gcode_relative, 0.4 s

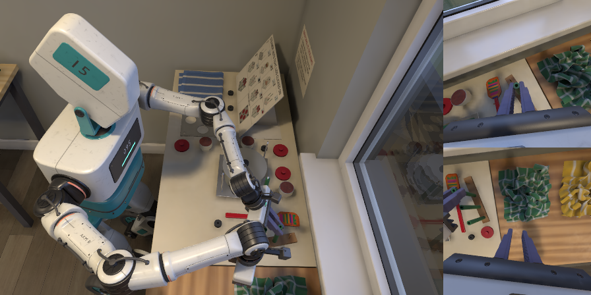R 580 -240 193, 0 0 -100, 0 -100 0, 26. L 669 -26 110, 57 0 -82, 0 -100 0, 14. Base. Camera 558 -571 1172, -12 61 -78, 97 25 5

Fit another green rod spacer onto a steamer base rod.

T2 G91 G1 X-0.1 Y0.0 Z6.4 A0.0 B0.0 C0.0 S0.0
